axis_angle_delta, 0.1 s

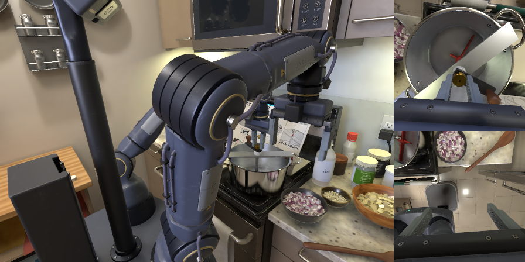R 332 -298 343, 0 0 -100, 0 -100 0, 110. L 567 -43 181, 0 0 -100, 0 100 0, 26. Base. Camera -145 -499 585, 59 71 -37, 75 -65 -5

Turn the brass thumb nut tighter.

right position: 0.0 0.0 0.0
left position: -0.1 -0.1 -0.4; rotation: 0.02 0.02 -1.00 19.5; gripper: 0.0
base: 0.0 0.0 0.0
